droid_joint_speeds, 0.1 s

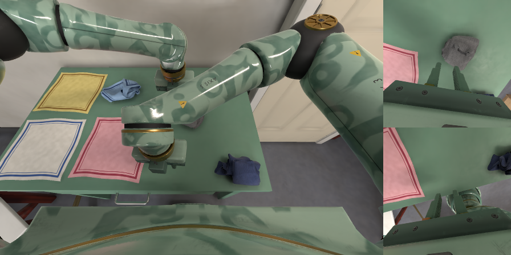R joints 99 -4 -101 116 -124 96 96, 271 69 897, 0 0 -100, -8 -100 0, 28. L joints 107 16 -111 91 122 -84 -89, 495 49 896, -1 -1 -100, -8 -100 1, 30. Torso joints 285. Base. Head 0 60. Camera 155 0 1303, 50 0 -87, 0 -100 0

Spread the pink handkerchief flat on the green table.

[0.00, -0.08, 0.00, -0.09, 0.02, 0.02, -0.02, 0.74, 0.00, 0.08, 0.00, 0.06, -0.03, 0.02, -0.03, 0.73, 0.000, -0.001, 0.060, 0.00, 0.00, 0.00]
